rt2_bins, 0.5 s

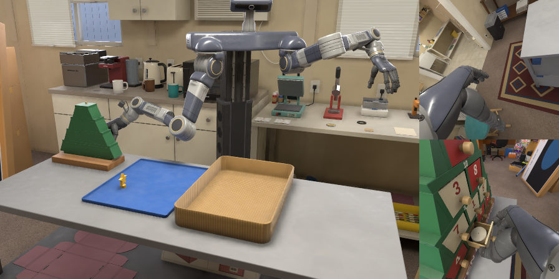R -69 -669 66, 46 -38 -80, -65 -76 -1, 31, tips 13 16 124, 13 78 125, 6 45 63, -10 43 56, -22 42 51. L 366 472 336, 0 0 -100, -100 0 0, 96, tips 15 12 123, 21 -106 124, 4 -106 125, -13 -107 122, -28 -104 102. Base. Camera 1631 -737 629, -90 31 -32, 32 95 0

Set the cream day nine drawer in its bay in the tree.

0 143 116 127 128 128 128 213 128 128 128 128 128 128 128 128 128 128 128 128 128 128 128 128 128 128 128 128 128 0 128 128 128 128 128 128 128 128 128 128 128 128 128 128 128 128 128 128
